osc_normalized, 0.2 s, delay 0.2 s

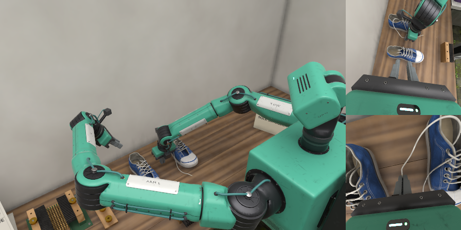R 678 127 42, 23 -1 -97, -4 -100 0, 2. L 697 334 260, -2 -58 -81, -100 3 0, 20. Base. Camera -200 650 1073, 67 -46 -59, -58 -81 -3

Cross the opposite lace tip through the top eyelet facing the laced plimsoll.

[-0.037, -0.002, -0.037, 0.000, 0.000, 0.000, 1.00, -0.001, 0.002, 0.000, 0.000, 0.000, 0.000, 0.63, 0.000, 0.000, 0.000]
